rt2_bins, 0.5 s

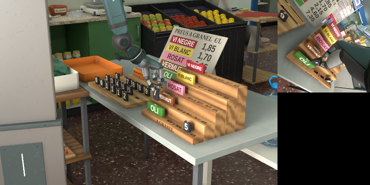R 83 -502 919, -19 -13 -97, 29 -95 7, 1, tips 15 35 125, 16 58 126, 7 44 64. Base. Camera -1323 -152 1398, 93 -18 -33, -20 -98 -1

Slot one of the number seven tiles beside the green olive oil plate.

0 83 104 91 122 147 126 255 128 128 128 128 128 128 128 128 128 128 128 128
